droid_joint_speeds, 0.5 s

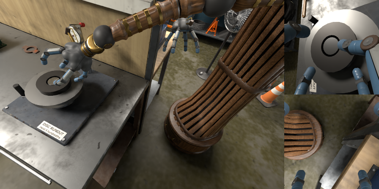R joints 91 71 -121 145 64 -61 114, 378 -179 1074, 10 49 -86, 57 -74 -35, 195, tips 0 -110 179, 109 0 179, 0 109 179, -109 0 179. L joints -32 80 118 28 -80 -22 58, 1062 -112 1104, 73 -26 -64, -27 -96 9, 77, tips 0 30 179, 67 0 179, 0 -67 179, -83 4 184. Torso joints 539. Camera 917 459 1559, -28 -57 -77, -94 34 9

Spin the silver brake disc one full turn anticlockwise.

[0.00, 0.00, 0.00, 0.02, -0.01, -0.01, 0.01, 0.00, 0.000, 0.000, 0.000, 0.000, 0.000, 0.000, 0.000, 0.000, 0.000, 0.000, 0.000, 0.000, -0.16, 0.11, 0.04, 0.27, 0.51, 0.04, -0.44, 0.60, 0.000, 0.000, 0.000, 0.000, 0.000, 0.000, 0.000, 0.000, 0.000, 0.012, -0.018, 0.001, -0.003]
